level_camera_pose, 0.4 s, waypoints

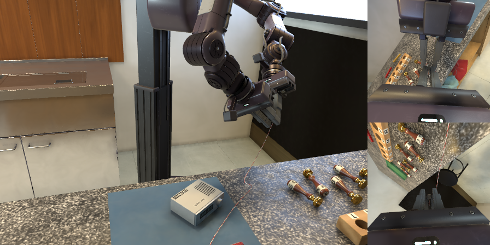R 245 310 693, 72 67 17, -64 55 53, 18. L 257 303 715, -11 62 -78, -65 55 53, 7. Camera 450, 1 42 91, 100 -3 0
R561577423572567517436555553018 L564576429489562422435555553007

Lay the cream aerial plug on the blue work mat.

R561577423572567517436555553000 L564576429489562422435555553000
